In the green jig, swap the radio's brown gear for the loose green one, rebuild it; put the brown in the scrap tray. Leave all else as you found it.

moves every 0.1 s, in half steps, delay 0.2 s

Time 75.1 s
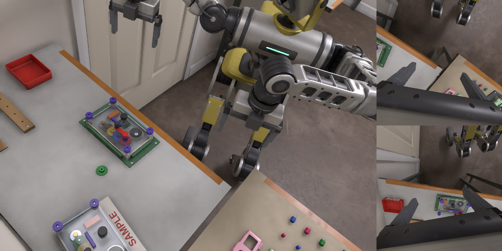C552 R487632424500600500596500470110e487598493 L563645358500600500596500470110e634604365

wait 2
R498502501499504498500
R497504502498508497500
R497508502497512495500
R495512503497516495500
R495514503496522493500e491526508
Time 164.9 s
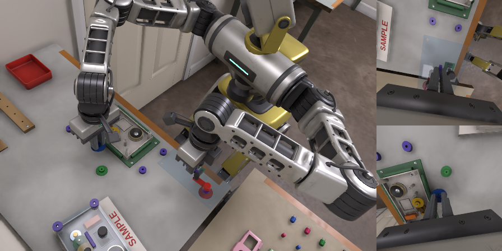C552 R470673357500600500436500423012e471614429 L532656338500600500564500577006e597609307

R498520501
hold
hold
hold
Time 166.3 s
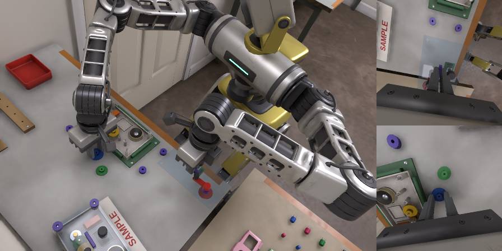C552 R470678357499600500436500423024e471617428 L532656338500600500564500577006e597609307

R530450554e488464552
R538482573e483478567
R533502564
R523506542
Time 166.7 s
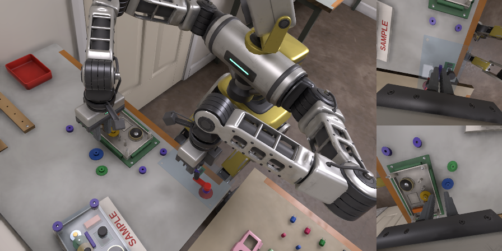C552 R475666365499600500436499423024e470609435 L532656338500600500564500577006e597609307

R512506521
hold
hold
hold
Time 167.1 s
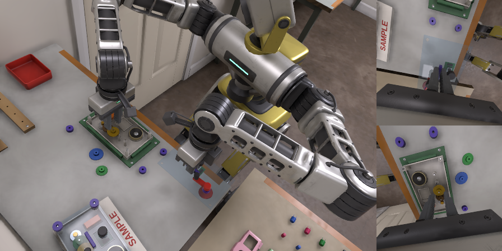C552 R479667373499600500436499423024e467608444 L532656338500600500564500577006e597609307

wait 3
R500514500
R500526500
R500528500
R500524500
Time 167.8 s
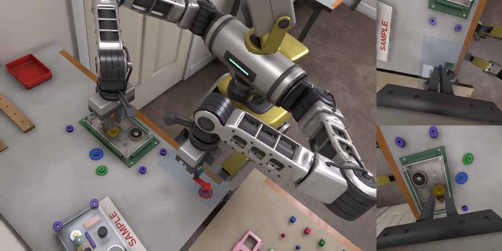C552 R479668373499600500436499423024e467609444 L532656338500600500564500577006e597609307

R500522500
R500520500
hold
R500502500
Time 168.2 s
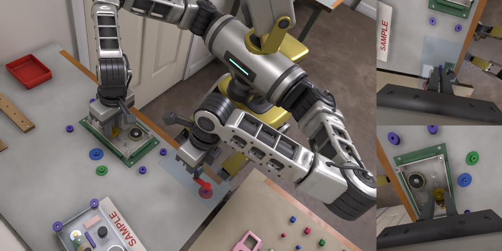C552 R479674373499600500436499423024e466611444 L532656338500600500564500577006e597609307

R500500500500500500476
hold
hold
hold
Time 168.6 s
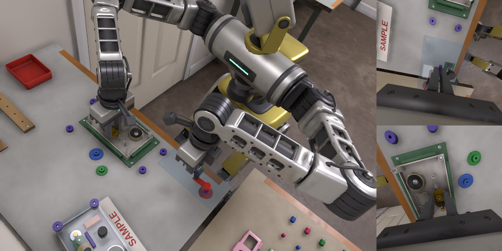C552 R479675373499600500436500423018e466612444 L532656338500600500564500577006e597609307

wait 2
R500488500
R499474498
R490460490
R477454476
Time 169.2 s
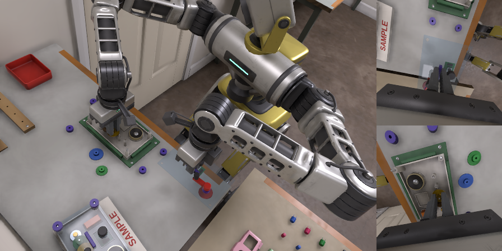C552 R479675373500600500436500423012e466612444 L532656338500600500564500577006e597609307

R457468455
R440488437
R433502430
R434508431
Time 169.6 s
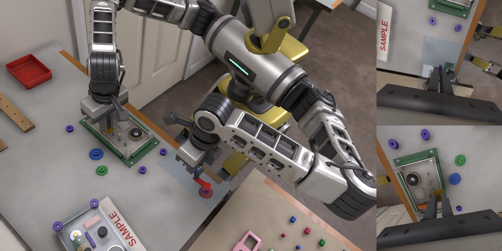C552 R474666368500600500436500423012e468609440 L532656338500600500564500577006e597609307

R445532443
R460556458
R478562478
R492552493
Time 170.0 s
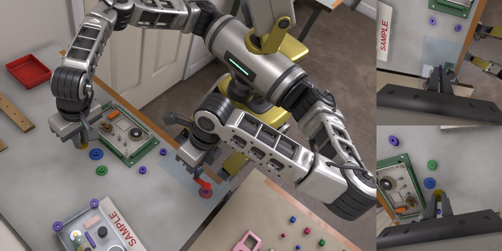C552 R460669354500600500436500423012e473614425 L532656338500600500564500577006e597609307

R498534501
R500520500
R500510500
hold
